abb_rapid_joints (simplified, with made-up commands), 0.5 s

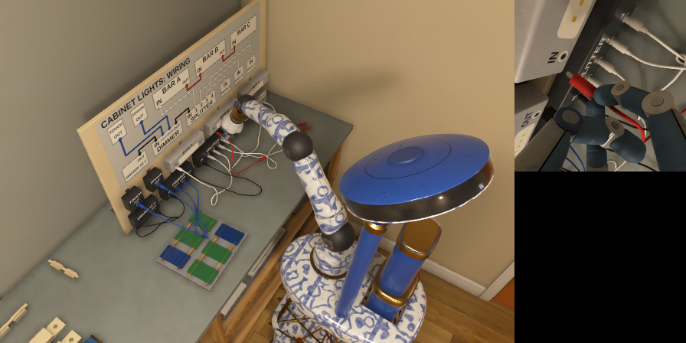R joints 13 35 -12 72 23 49 146, 687 -177 158, 47 2 -88, -88 -2 -47, 12, tips 0 28 102, 7 -1 142, -8 -1 142. Torso joints 477. Base. Camera -139 760 1360, 38 -54 -76, -82 -57 0
MoveAbsJ [12.7,34.6,-11.5,72.1,23.0,49.4,146.5], v10, fine, tool0;
g_MoveTo 12.5;
Set_thumb [0.0,27.9,102.5];
Set_index [7.1,-1.2,141.6];
Set_middle [-7.5,-0.9,141.6];
Set_torso [476.7];
Set_base [0.0,0.0,0.0];

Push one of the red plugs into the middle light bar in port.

MoveAbsJ [12.5,39.8,-13.1,62.1,20.9,57.6,149.8], v80, fine, tool0;
g_MoveTo 14.5;
Set_thumb [0.0,28.5,101.7];
Set_index [-8.9,-2.6,131.8];
Set_middle [8.1,-1.5,132.6];
